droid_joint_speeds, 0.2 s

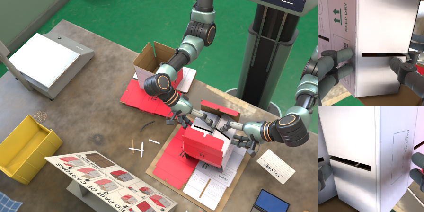R joints 21 -7 83 38 -102 96, 514 -33 176, -5 68 -73, 7 -73 -68, 104, tips 0 -61 145, 12 60 146, -12 60 146. L joints 15 1 97 46 -101 110, 506 81 210, 8 -70 -71, 8 -71 70, 48, tips 0 33 145, 12 -32 147, -12 -32 146. Torso joints 893. Base. Camera 943 203 1151, -37 -36 -85, -55 83 -12

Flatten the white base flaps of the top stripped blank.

[-0.01, 0.02, -0.01, 0.02, 0.01, -0.02, 0.17, 0.000, 0.000, 0.000, 0.000, 0.000, 0.000, 0.000, 0.000, 0.000, 0.04, -0.15, 0.04, -0.36, -0.15, 0.00, 0.62, 0.000, -0.001, 0.005, 0.000, 0.000, 0.000, 0.000, 0.000, 0.005, 0.000, 0.000, 0.000, 0.00]
